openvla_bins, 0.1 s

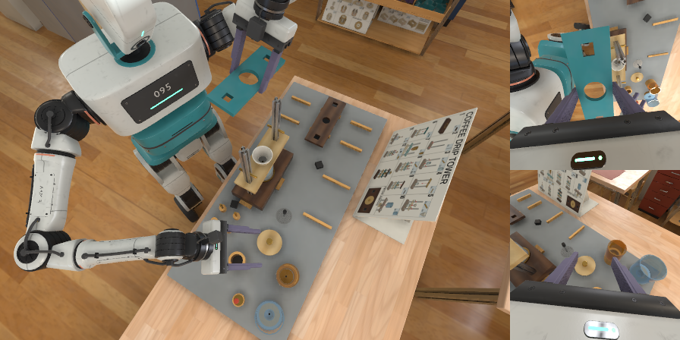R 2 225 759, 75 21 63, 4 93 -35, 82. L -16 -234 671, -26 54 80, 82 56 -12, 79. Base. Camera 970, -5 -40 -91

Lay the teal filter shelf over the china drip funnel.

139 142 130 126 134 126 163 131 141 120 130 135 122 138 128 128 128
